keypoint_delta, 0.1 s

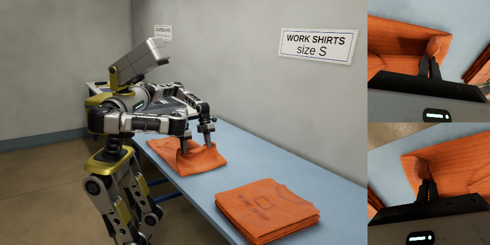R 14 632 1289, 8 99 -15, -48 17 86, 4. L 152 631 1375, 17 94 -29, 49 -34 -80, 5. Base. Camera 724, 1 34 94, 100 -2 0

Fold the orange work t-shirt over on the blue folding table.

R502500496497501504502499497 L502500494497502504502498496 B500500508
